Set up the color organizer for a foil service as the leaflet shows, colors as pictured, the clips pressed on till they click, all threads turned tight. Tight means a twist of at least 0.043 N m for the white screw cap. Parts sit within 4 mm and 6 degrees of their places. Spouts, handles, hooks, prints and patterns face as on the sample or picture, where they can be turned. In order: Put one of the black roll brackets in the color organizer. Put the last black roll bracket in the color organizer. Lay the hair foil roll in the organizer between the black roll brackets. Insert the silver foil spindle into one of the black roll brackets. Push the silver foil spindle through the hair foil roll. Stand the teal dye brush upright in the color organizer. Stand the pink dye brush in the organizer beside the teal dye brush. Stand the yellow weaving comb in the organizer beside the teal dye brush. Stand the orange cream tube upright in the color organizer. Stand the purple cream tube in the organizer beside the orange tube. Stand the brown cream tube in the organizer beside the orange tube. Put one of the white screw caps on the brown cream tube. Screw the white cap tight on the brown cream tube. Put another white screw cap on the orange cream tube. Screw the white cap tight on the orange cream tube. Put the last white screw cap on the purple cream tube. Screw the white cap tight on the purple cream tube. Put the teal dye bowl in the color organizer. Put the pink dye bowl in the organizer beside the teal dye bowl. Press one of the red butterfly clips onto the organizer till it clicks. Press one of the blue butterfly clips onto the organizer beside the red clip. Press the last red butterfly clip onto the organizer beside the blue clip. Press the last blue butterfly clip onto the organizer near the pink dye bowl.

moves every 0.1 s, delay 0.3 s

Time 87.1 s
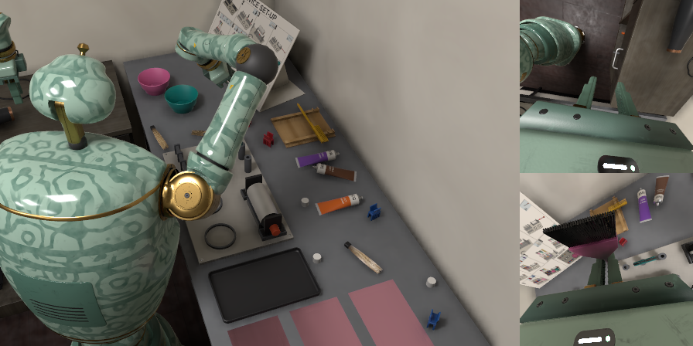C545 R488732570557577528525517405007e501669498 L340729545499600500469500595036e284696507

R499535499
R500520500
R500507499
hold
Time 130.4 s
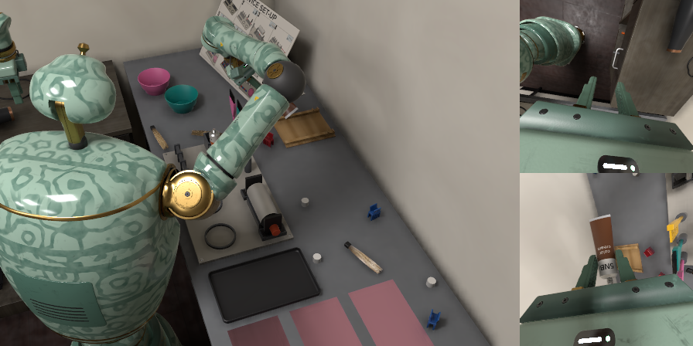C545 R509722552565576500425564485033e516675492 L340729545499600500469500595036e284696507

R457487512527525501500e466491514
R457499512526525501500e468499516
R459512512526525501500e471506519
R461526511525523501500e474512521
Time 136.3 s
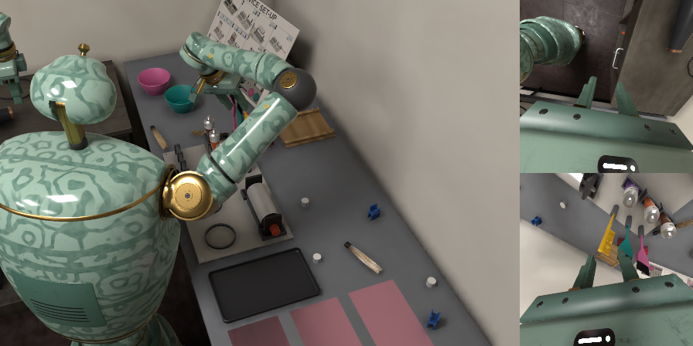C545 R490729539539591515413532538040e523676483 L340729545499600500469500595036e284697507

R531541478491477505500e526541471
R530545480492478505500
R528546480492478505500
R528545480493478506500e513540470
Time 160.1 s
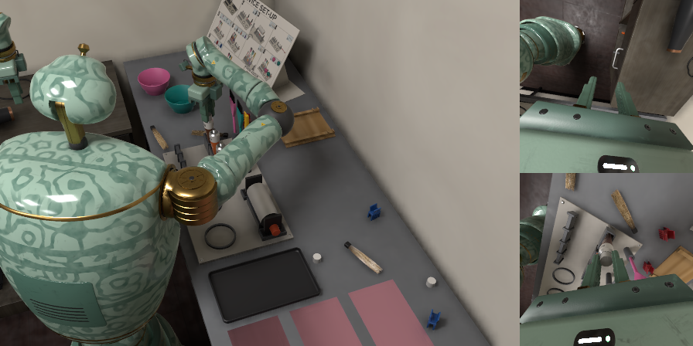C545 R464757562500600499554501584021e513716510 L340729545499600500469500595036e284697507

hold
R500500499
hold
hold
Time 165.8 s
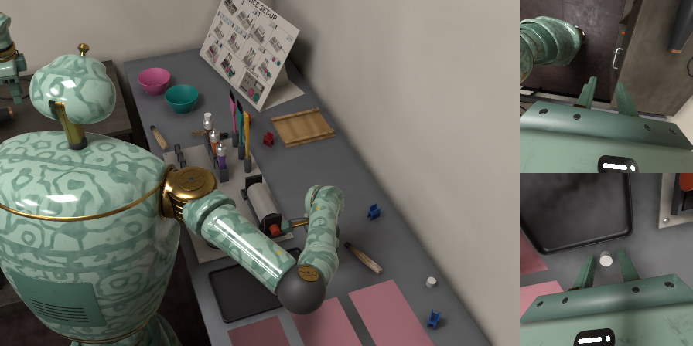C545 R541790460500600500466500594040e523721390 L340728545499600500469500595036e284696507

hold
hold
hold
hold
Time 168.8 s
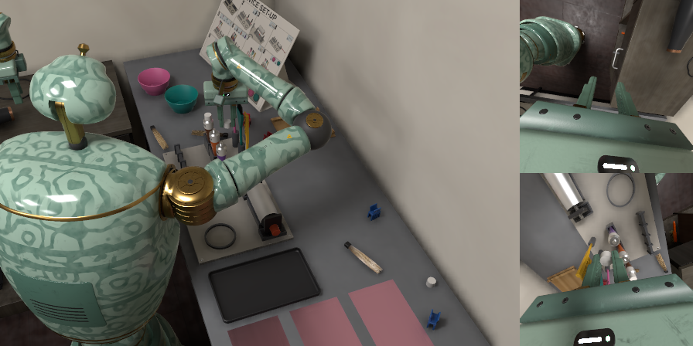C545 R479740536500600499401499486020e533706488 L340729545499600500469500595036e284697507

R492517511501494501500
hold
hold
hold
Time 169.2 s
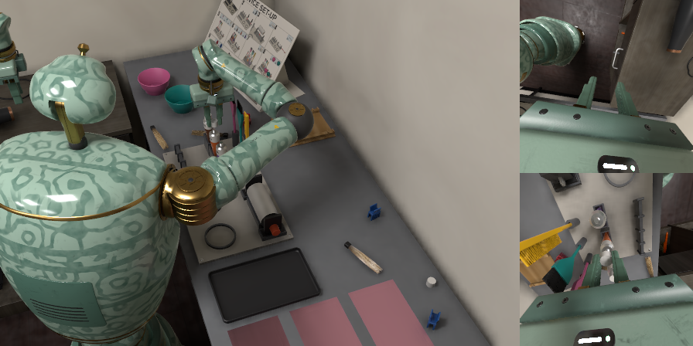C545 R469751548500600499406500467020e524709500 L340729545499600500469500595036e284697507

R500502500
R500504501
R500505500
R501504498
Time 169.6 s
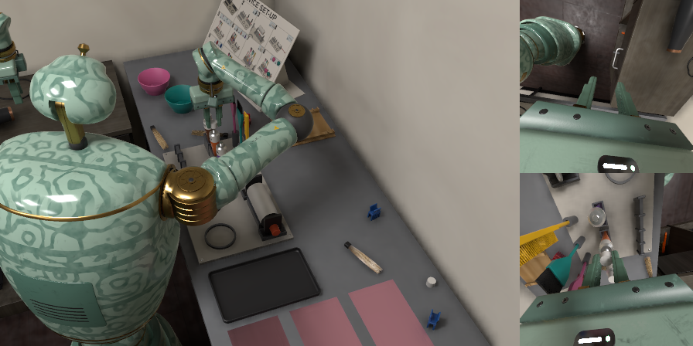C545 R469752548499600500406499466020e524711500 L340729545499600500469500595036e284697507

R501504497
R500504497
R500504499
R500503500
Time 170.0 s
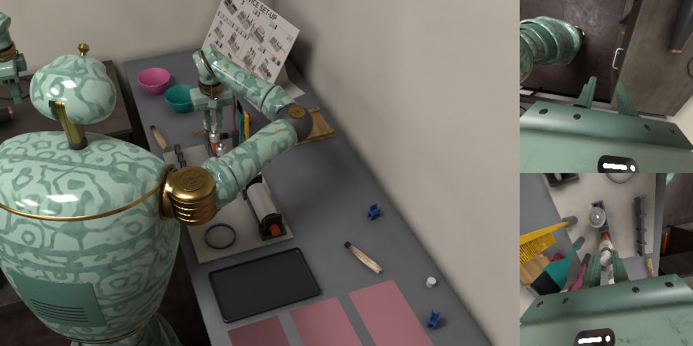C545 R470754548499600499406499466020e524712500 L340729545499600500469500595036e284697507

R500502500
hold
hold
R500501500500506499507
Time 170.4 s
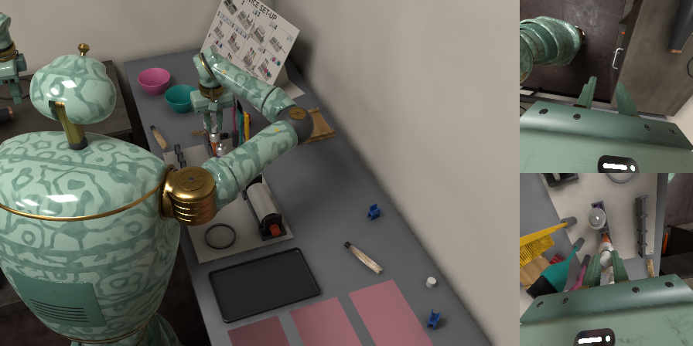C545 R470755548499600500406499466020e524713500 L340729545499600500469500595036e284697507

R500501500500514499500
R500501500500532499500
R500501500500548500500
R500501499500556500500
R500501499500559500500
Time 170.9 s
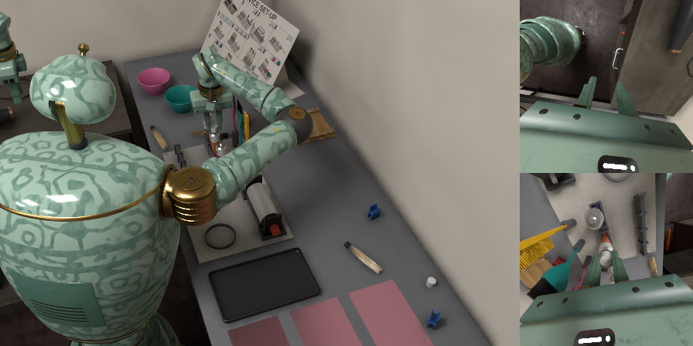C545 R469755548500600499403500475020e524713501 L340729545499600500469500595036e284697507

R500501500500559499500
R500501500500558499500
R500501500500558500500e498508501
R500501500500559500500e500504500
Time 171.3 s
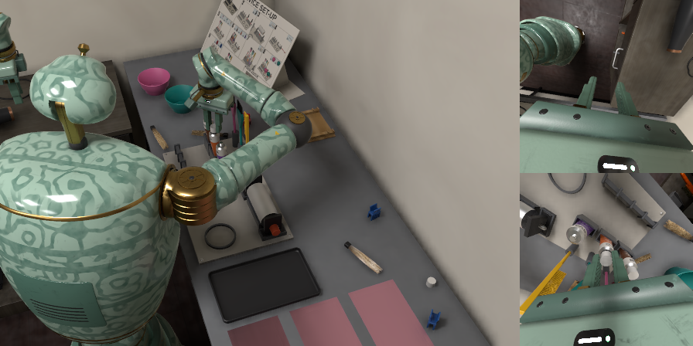C545 R469756548499600499412500547020e523717501 L340729545499600500469500595036e284697507

R500501500500559500500e500500500
R500500500500559500500e500500500
R500500500500558500500e501501499
R500500499500554500511e501500499
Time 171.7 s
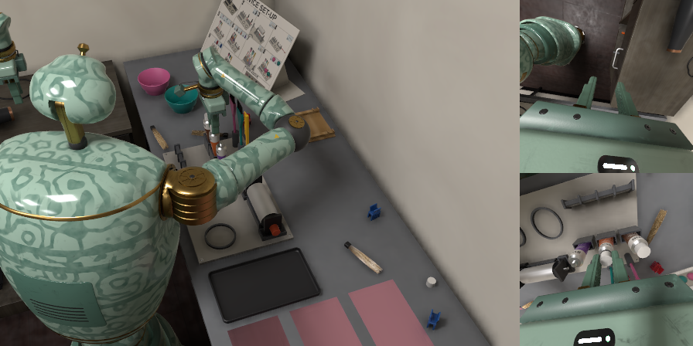C545 R469756548500600499475501597020e523720502 L340728545499600500469500595036e284697507

R500500499500535500500
R500500500500514500500
hold
R500499500500496500500
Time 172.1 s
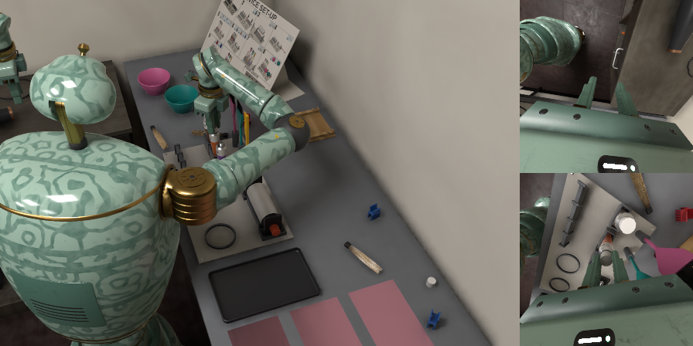C545 R469756548499600499554501584029e523720502 L340729545499600500469500595036e284697507

R500499499500477500500
R500500499500456500500
R500500499501445500500
R500499500501442500500
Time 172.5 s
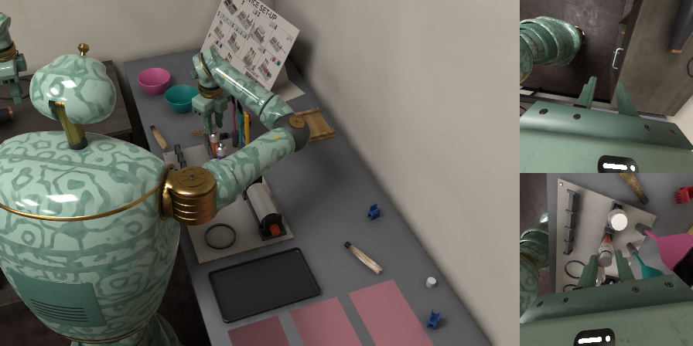C545 R469756548499600499563501578031e523720502 L340729545499600500469500595036e284697507

R500499500500442500500
R500499499499443500500
R500499499500443501500
R500499499500442501500
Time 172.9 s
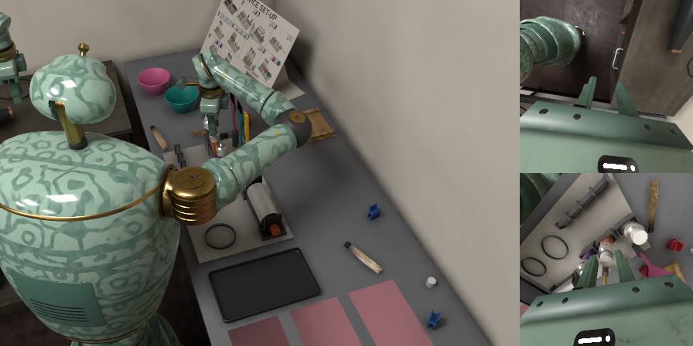C545 R469756548500600500497500600031e523716501 L340729545499600500469500595036e284697507

R500500500500442500500
R500500500500442500500
R500499500500443500500
R500499499500443500500
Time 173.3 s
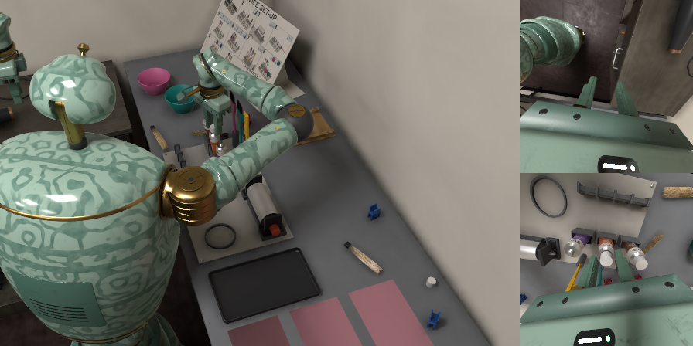C545 R470756548500600499425500566031e524711500 L340729545499600500469500595036e284697507

R500500499500443501500
R500500499500443501500
R500499500501443501500
R500499499501442500500
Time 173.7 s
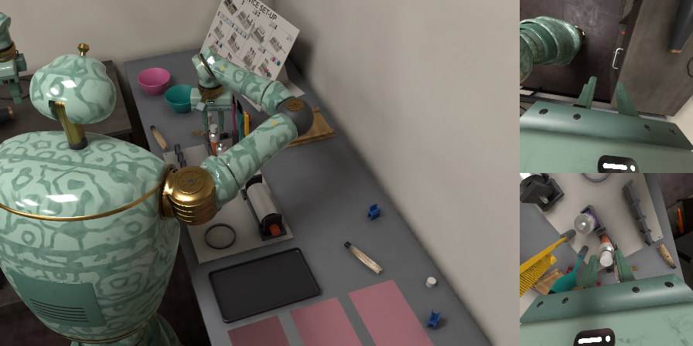C545 R470756548501600499401501489031e523706500 L340729545499600500469500595036e284697507

R500499500500442500500
R500499500500443500500
R500499500500444500500
R500500499500443500500
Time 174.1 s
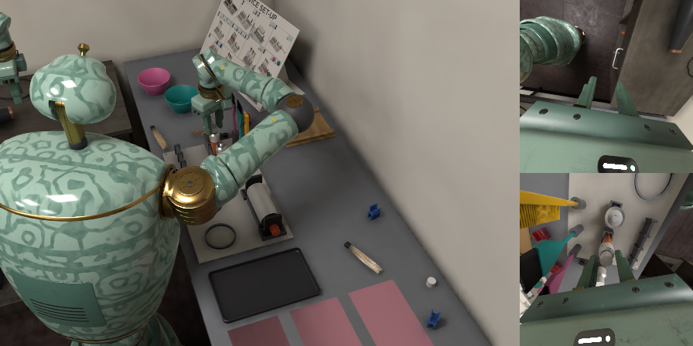C545 R470756548500600500440500420031e524702499 L340729545499600500469500595036e284697507

R500500499500443500500
R500500499500442501500
R500499499500442501500
R500499500500442500500
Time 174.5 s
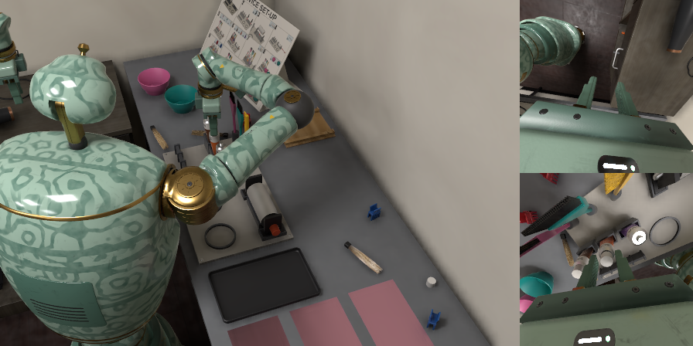C545 R470756548500600500517500401031e523699498 L340729545499600500469500595036e284697507

R499499500500443500500
R500499500501447500500
R500500499500466500500
R500500499500486500500
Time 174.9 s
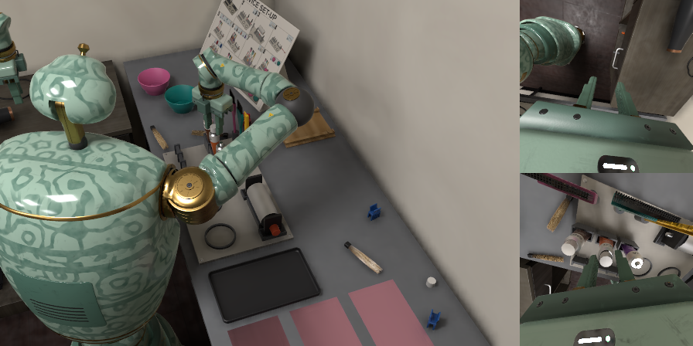C545 R470756548500600500578500438031e523697498 L340729545499600500469500595036e284697507

hold
R500499500500500500486
hold
hold
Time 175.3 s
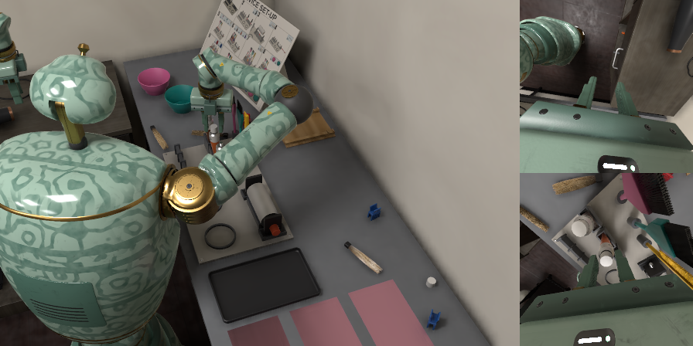C545 R469756548500600500600500494031e522695498 L340729545499600500469500595036e284697507

hold
R500500499500501500500
R500501499500506500496
R500501500500514499500
R500502500500530499500
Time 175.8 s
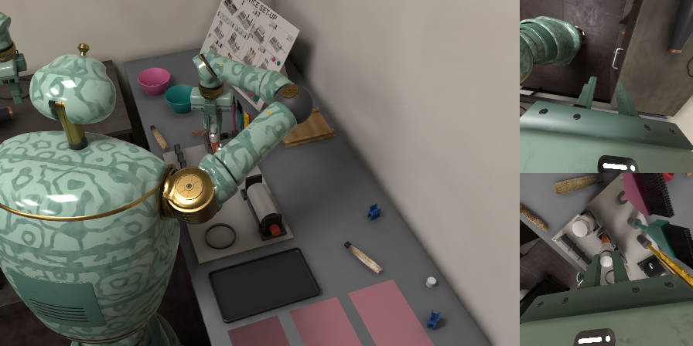C545 R469756548500600500600500494020e522695498 L340729545499600500469500595036e284697507

R501502500500546500500
R501502499500555500500
R501502499500557500500
R500501500500557499500
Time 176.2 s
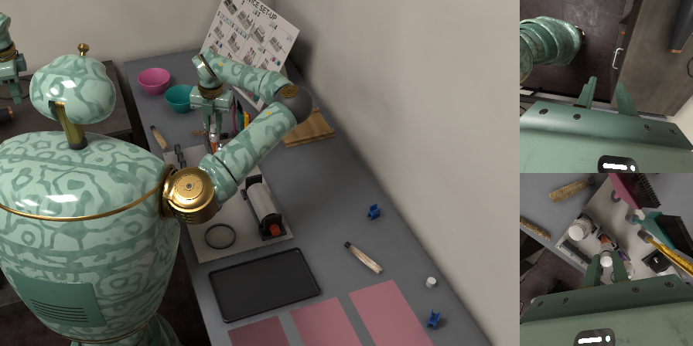C545 R469756548500600500596500473020e522696498 L340729545499600500469500595036e284696507

R500501500500557499500
R500501500500557500500
R501501499500557500500
R501501499500557500500
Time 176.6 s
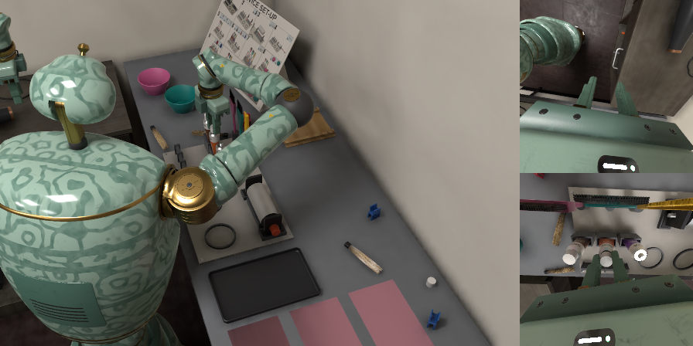C545 R470756548500600500549500413020e523698498 L340729545499600500469500595036e284697507

R500501499500557500500
R500501500500557500500
R500501500500556500500
R500501500500556500500
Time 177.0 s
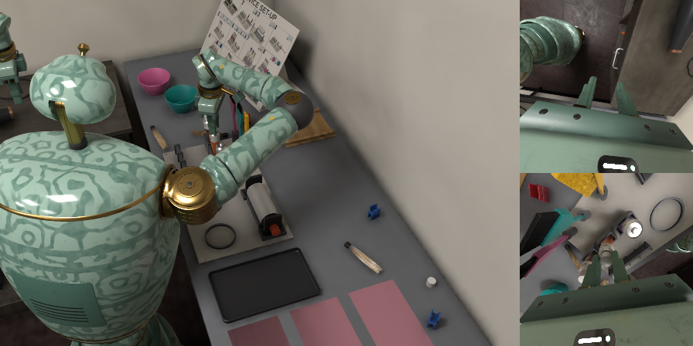C545 R470756548501600500471500404020e523701499 L340729545499600500469500595036e284697507

R500501499500557500500
R500501499500557500500
R500501499500557499500
R500500500500557499500
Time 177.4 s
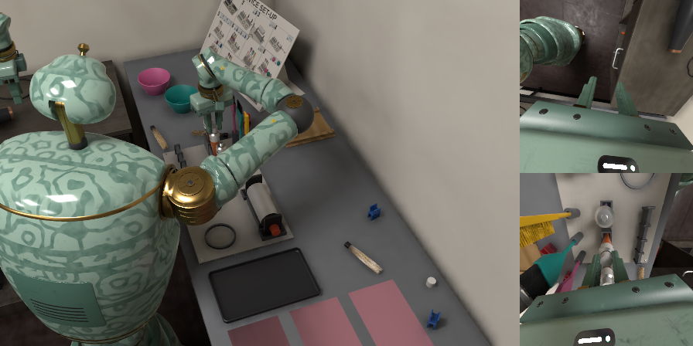C545 R470756548500600499411500455020e523704499 L340729545499600500469500595036e284697507

R500500500500557500500e500514502
R500500500501556500500
R501500499501556500500
R500500499500557499500
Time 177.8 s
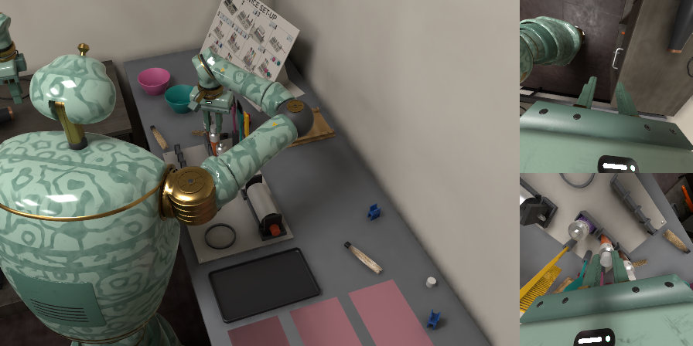C545 R469756548501600499403501524020e524708500 L340729545499600500469500595036e284697507

R500500499500557500500
R500500500500555500500
R500500500500556500500
R500500500500556500500
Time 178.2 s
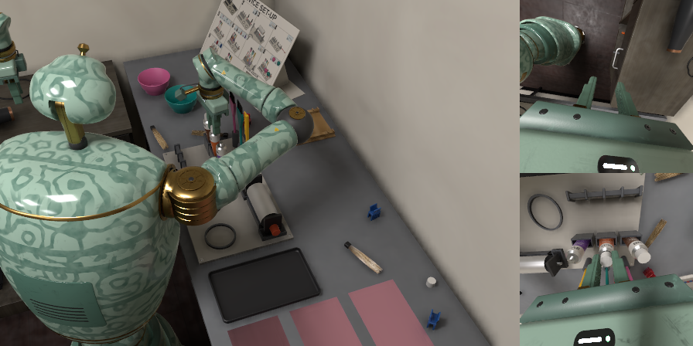C545 R470756548500600500460500592020e524713500 L340729545499600500469500595036e284696507

R500500500500553499500
R500500499500533499500
R500500499501513500500
hold
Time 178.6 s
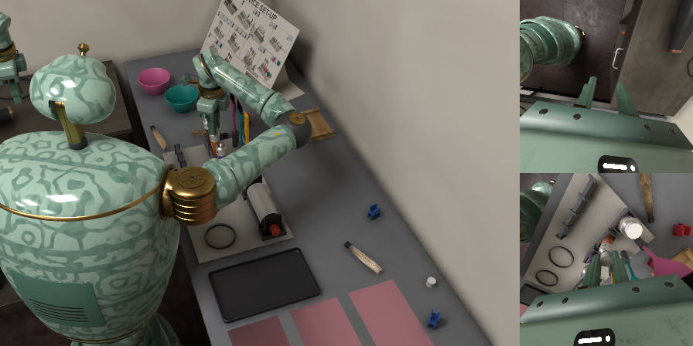C545 R470756548500600499538501592020e523718501 L340729545499600500469500595036e284696507

R500500500500500500500
R500500500
hold
R500500499500500500511
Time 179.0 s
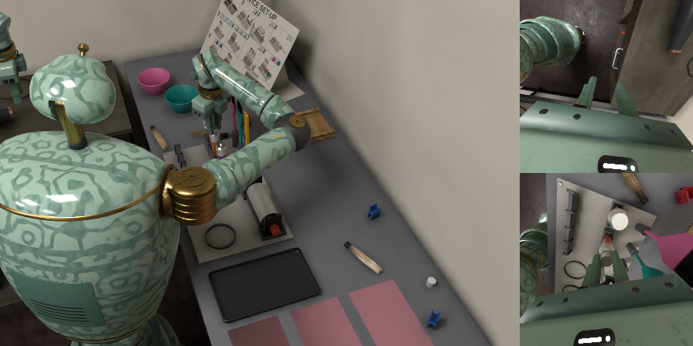C545 R470756548500600500564500577020e523720501 L340729545499600500469500595036e284696507

hold
hold
R500499500
R500499500501496500500
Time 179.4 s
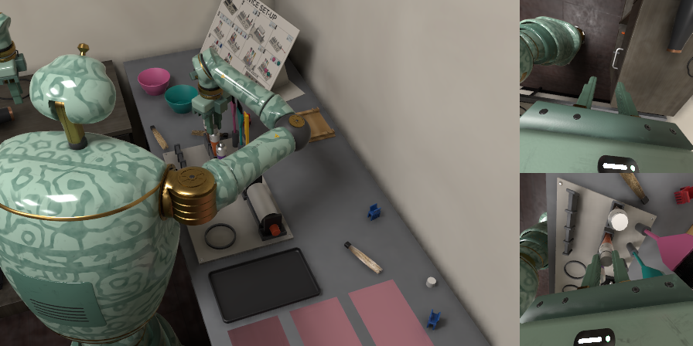C545 R469756548500600499564501577031e523720501 L340729545499600500469500595036e284696507

R500499500500477500500
R500500499500457500500
R500499499500445500500
R500499499500443500500
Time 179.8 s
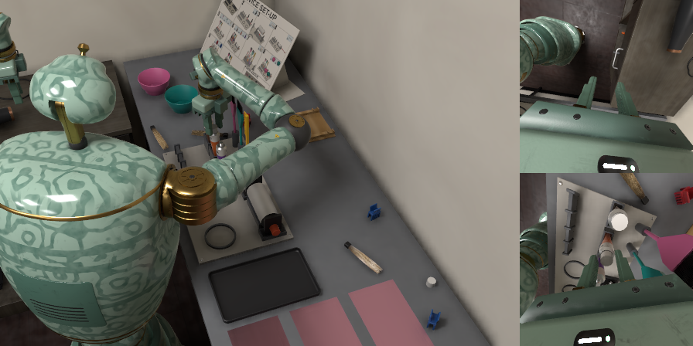C545 R469756548500600500562500578031e523720501 L340729545499600500469500595036e284696507

R500499500500442500500
R500500500500442501500
R500500500500443501500
R500499499501443500500
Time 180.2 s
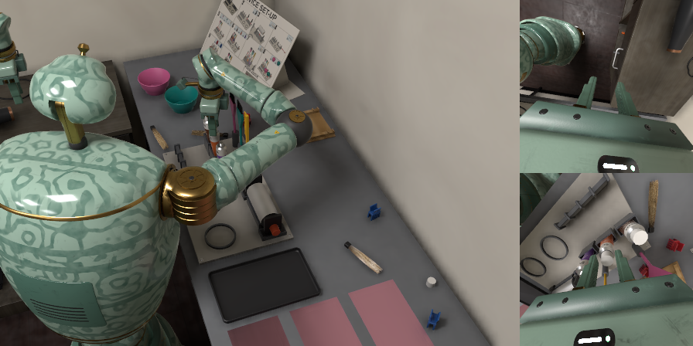C545 R470756548500600500498500600031e524715501 L340729545499600500469500595036e284696507

R500499499501443500500
R500499499500443500500
R500500500500442500500
R500499500500442501500
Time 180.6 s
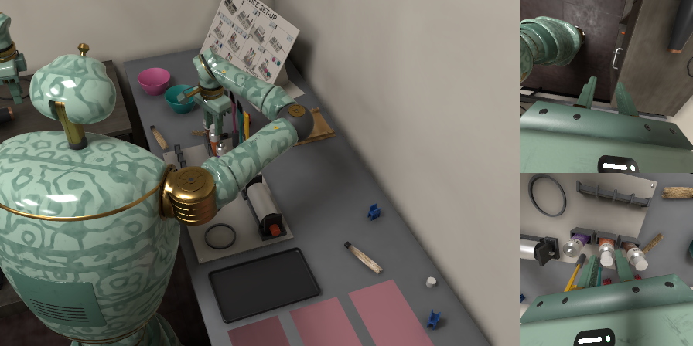C545 R470756548500600500425500566031e524710500 L340729545499600500469500595036e284696507

R500499499500442501500
R500499499500444500500
R500500499501443500500
R499500500501443501500
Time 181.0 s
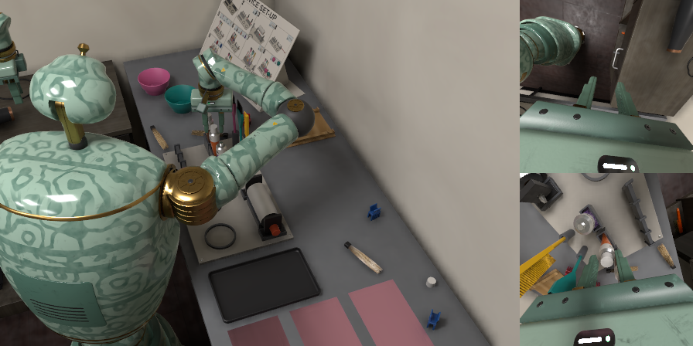C545 R470756548500600499401499489031e524706499 L340729545499600500469500595036e284696507

R500499499500443501500
R500499499500443500500
R500499500501442500500
R500500500500442500500
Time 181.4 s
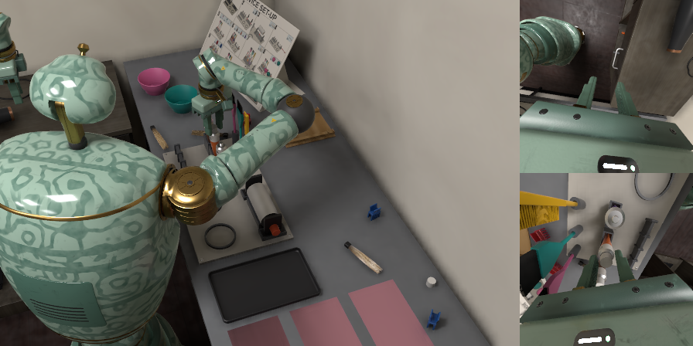C545 R469757548499600500440499420031e524703499 L340729545499600500469500595036e284696507

R500499500500442500500
R500500499500443500500
R500499499501443500500
R500500499500443500500
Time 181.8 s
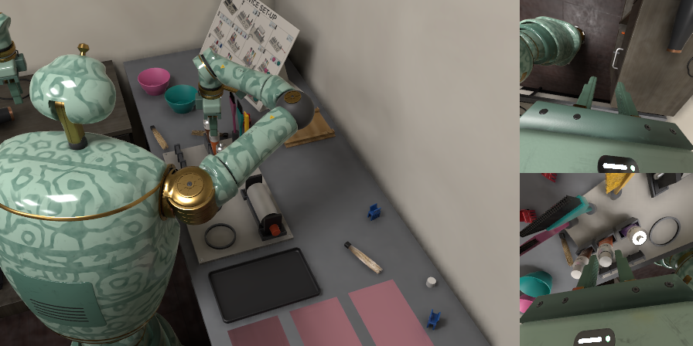C545 R470756548500600499518499402031e523699498 L340729545499600500469500595036e284696507

R500499499500443500500
R500499500500446501500
R500499500500465501500
R500500500500486500500
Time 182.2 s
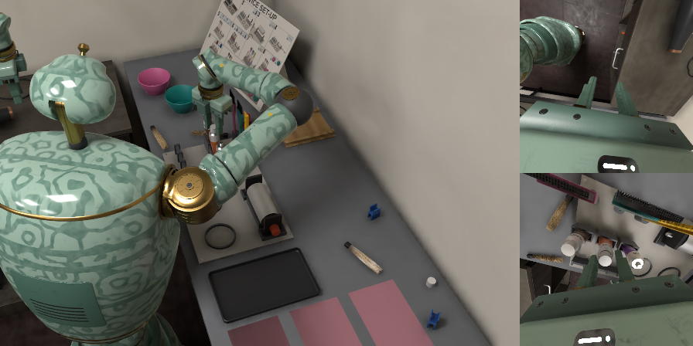C545 R470756548500600499584499446031e522696498 L340729545499600500469500595036e284696507

hold
R500500499500500500487
R500499499500501500500
R500499499500501500496
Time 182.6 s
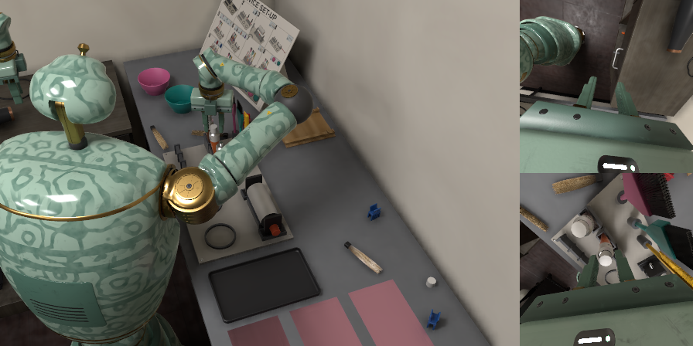C545 R470756548500600499600500495031e522695498 L340729545499600500469500595036e284696507

hold
R500500500500501500500
R500500500500505499500
R501501500501513499500
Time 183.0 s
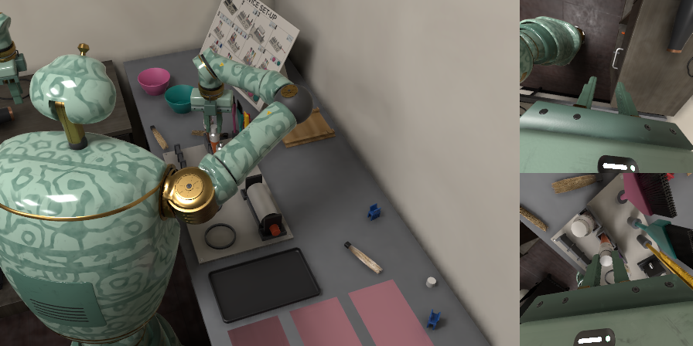C545 R470756548500600499600500494020e522695498 L340729545499600500469500595036e284696507

R501501500501530499500
R501501500500546500500
R500501500500555500500
R500501499500556499500
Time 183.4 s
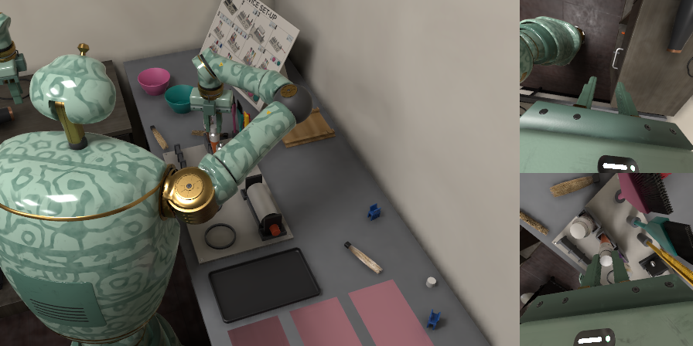C545 R469756548500600499599499486020e522695498 L340729545499600500469500595036e284696507

R500501499500557499500
R501501499500557500500
R501501499500557500500
R501501499500556500500
